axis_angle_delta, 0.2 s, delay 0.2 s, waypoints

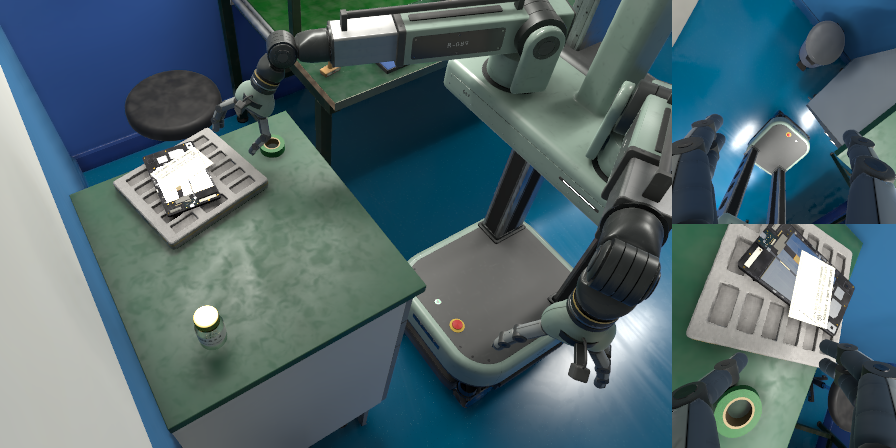R 661 -407 82, 49 -11 -86, 46 -81 36, 79, tips 0 -49 146, 12 47 147, -12 47 147. L 507 391 227, 0 0 -100, 64 -77 0, 126, tips 0 75 145, 12 -74 147, -12 -74 147. Camera 960 495 997, -32 -50 -80, -85 52 2

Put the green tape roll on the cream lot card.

right position: -7.1 0.3 -2.8; rotation: 0.94 -0.24 -0.25 17.5; gripper: 7.1; thumb: 0.0 0.3 0.0; index: 0.0 -0.3 0.0; middle: 0.0 -0.2 0.0
left position: 0.0 0.1 0.0; rotation: 0.11 -0.19 -0.98 0.9
